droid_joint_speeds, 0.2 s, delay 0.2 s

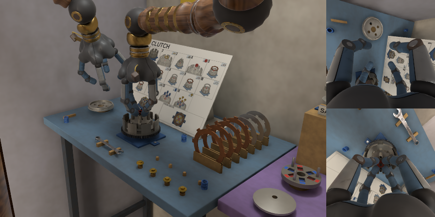R joints -7 60 -82 62 60 -83 -5, 653 211 918, 0 -1 -100, 28 96 -1, 18, tips 0 -19 178, 19 0 177, 0 19 177, -19 0 177. L joints 56 94 -130 106 44 -44 -65, 723 411 980, 46 11 -88, 69 58 43, 77, tips 0 48 179, 48 0 179, 0 -49 179, -49 0 179. Torso joints 516. Base. Camera -146 -354 1307, 80 48 -36, 52 -86 1

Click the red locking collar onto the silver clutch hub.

[0.00, 0.00, 0.00, 0.00, 0.00, 0.00, 0.00, 1.00, 0.000, 0.016, -0.011, -0.021, 0.000, -0.032, 0.003, -0.022, -0.025, 0.020, 0.000, -0.023, 0.00, 0.00, 0.00, 0.00, 0.00, 0.00, 0.00, 0.61, 0.000, 0.000, 0.000, 0.000, 0.000, 0.000, 0.000, 0.000, 0.000, 0.000, 0.000, 0.000, 0.000, 0.000, 0.000, 0.00]
